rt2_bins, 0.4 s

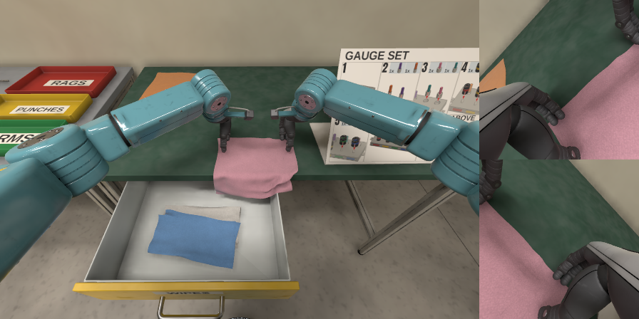R 627 -144 870, -19 -1 -98, 98 4 -19, 45, tips 15 16 125, 21 75 125, 4 77 125. L 624 46 870, -18 1 -98, -98 3 18, 46, tips 15 -16 124, 21 -77 125, 4 -77 125. Base. Head 0 49. Camera 164 0 1312, 66 0 -75, 0 -100 0

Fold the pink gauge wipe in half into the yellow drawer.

0 134 128 127 128 126 128 125 128 128 128 128 130 128 129 129 128 135 128 128 127 127 127 124 128 128 128 128 127 128 128 128 128 128 128 128 128 128
